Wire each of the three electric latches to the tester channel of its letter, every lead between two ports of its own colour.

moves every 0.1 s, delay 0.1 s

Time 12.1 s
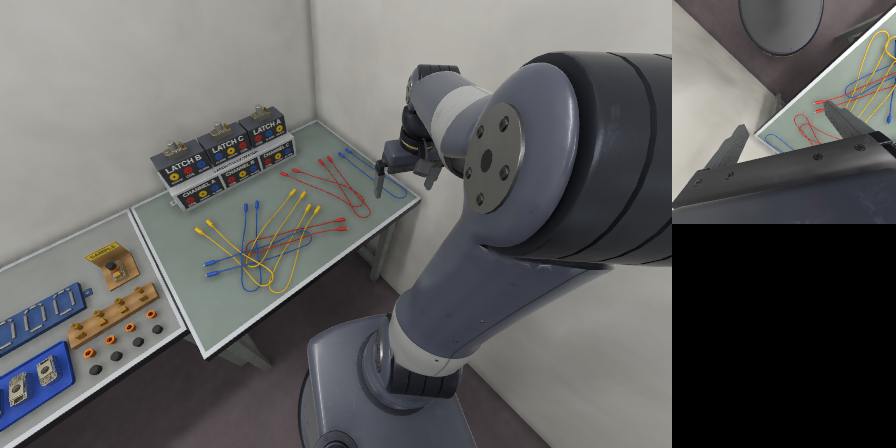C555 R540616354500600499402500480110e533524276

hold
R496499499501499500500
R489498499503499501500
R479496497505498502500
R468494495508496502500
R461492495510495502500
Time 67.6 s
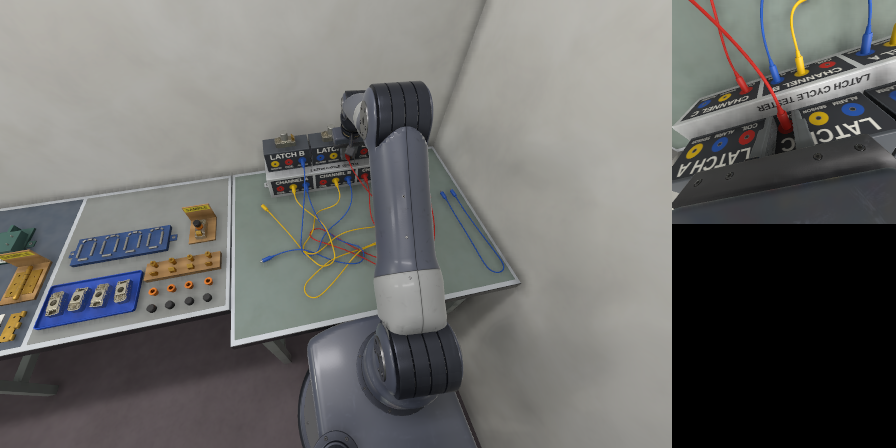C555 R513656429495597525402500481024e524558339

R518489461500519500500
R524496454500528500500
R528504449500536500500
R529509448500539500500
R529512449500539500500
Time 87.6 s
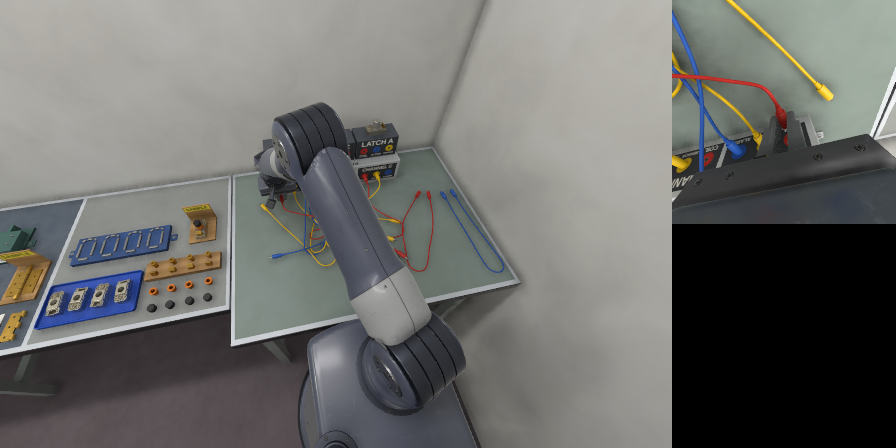C555 R456679405495596529402500480011e491566335

R498498512
R498499512
R499499510
R499499509
R499498510
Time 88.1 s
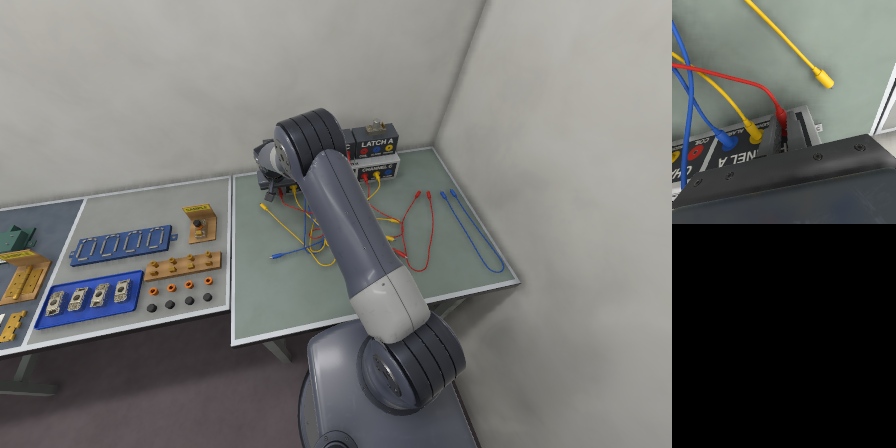C555 R454679411495596528402500480011e491570337

R499498510
R498499511
hold
hold
hold
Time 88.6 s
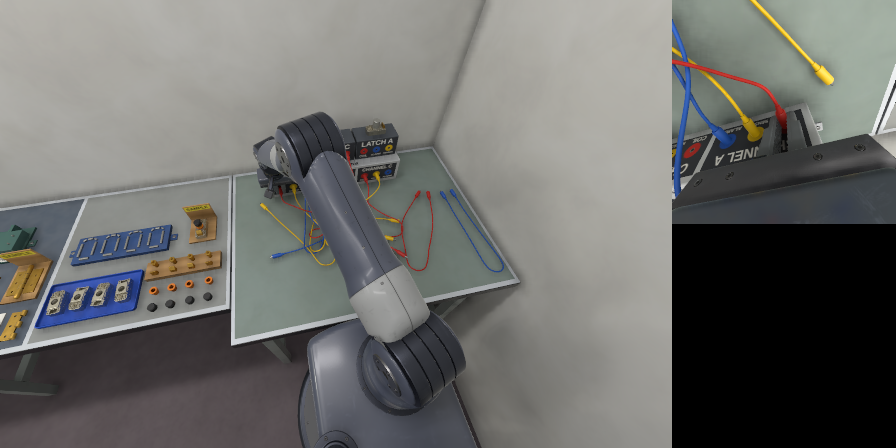C555 R454679412495596526402501480011e491572339

R499498510
R499498511
R498499512
R498499513
hold
hold
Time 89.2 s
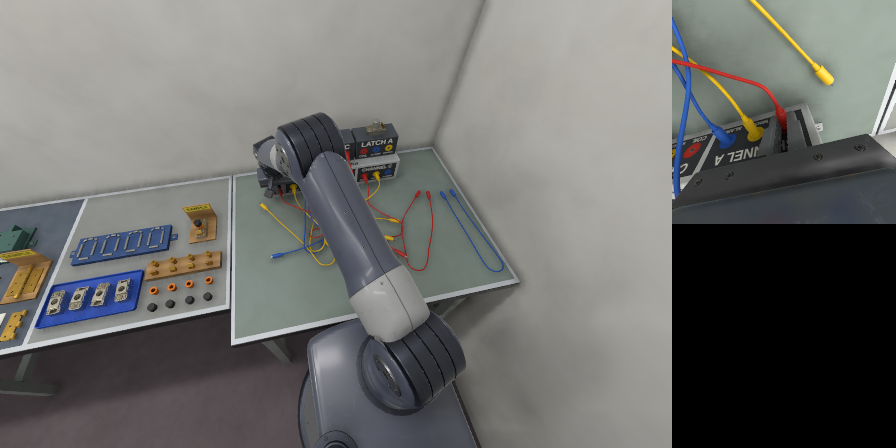C555 R454679413496597525402501480011e491572339

R498499514
R498499515
R498499516
R497499517
R497499517505500502500
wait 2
R497499518
R497499519
R497499520
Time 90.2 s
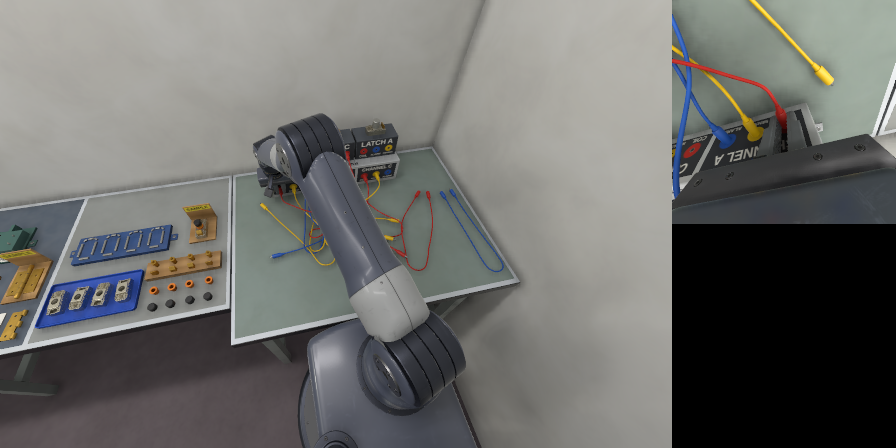C555 R454679413496597524402501480011e490573340

R497499521
hold
hold
R499499511
R501499502506500502510
